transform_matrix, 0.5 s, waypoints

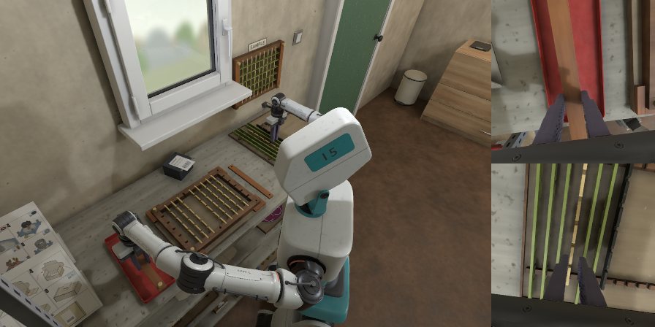R 298 -703 77, 0 0 -100, -50 -87 0, 18. L 620 208 111, 0 0 -100, -50 -87 0, 29. Base. Camera 136 623 1147, 17 -70 -69, -96 -26 2
right matrix: 0.868 -0.497 0.003 0.298 -0.497 -0.868 0.002 -0.703 0.001 -0.003 -1.000 0.077; gripper: 0.018
left matrix: 0.868 -0.497 0.002 0.620 -0.497 -0.868 0.004 0.208 0.000 -0.005 -1.000 0.111; gripper: 0.029
base: 0.000 0.000 0.000

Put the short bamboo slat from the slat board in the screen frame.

right matrix: 0.867 -0.497 0.003 0.299 -0.497 -0.867 0.004 -0.699 0.001 -0.005 -1.000 0.028
left matrix: 0.868 -0.497 0.003 0.620 -0.497 -0.868 0.003 0.208 0.001 -0.004 -1.000 0.111; gripper: 0.000
